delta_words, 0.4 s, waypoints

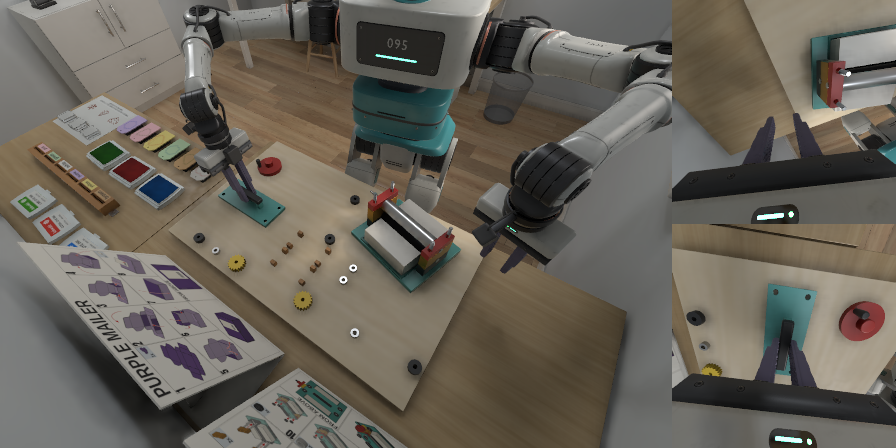R -276 621 564, 14 98 -10, 60 0 80, 19. L 282 533 295, 14 98 11, -62 0 79, 34. Base. Camera 681, -4 81 59, 100 5 0

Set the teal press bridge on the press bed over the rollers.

R right 4 up 20 near 1 tipaway 0 close 19 L right 0 ccw 1 B500500500
